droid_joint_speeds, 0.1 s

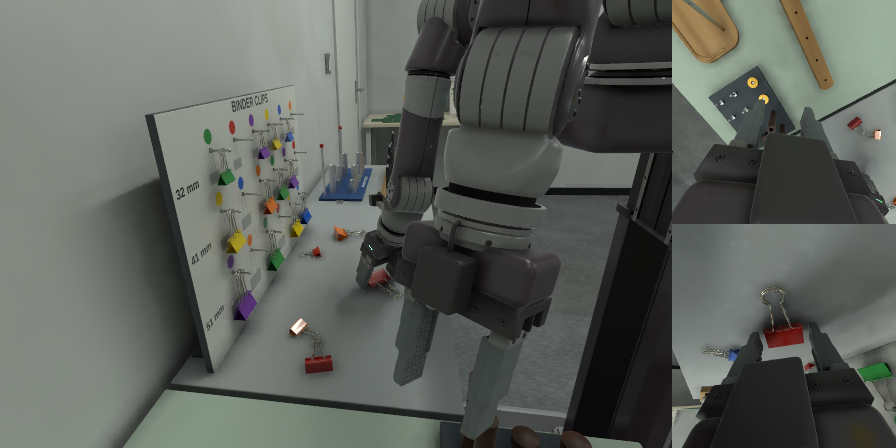R joints -46 62 50 56 -63 28 -25, 372 3 21, 28 -32 -91, 75 67 -1, 67. L joints 50 7 70 88 17 0 -16, 281 452 192, 17 20 -97, 77 -64 0, 53. Torso joints 840. Base. Camera 310 678 425, 19 -90 -39, -98 -19 -5

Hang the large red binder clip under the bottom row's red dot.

[0.00, 0.01, 0.05, -0.05, -0.06, 0.01, 0.08, 0.71, 0.00, 0.01, -0.01, 0.01, 0.00, 0.00, 0.00, 0.44, 0.000, 0.000, 0.000, 0.00]
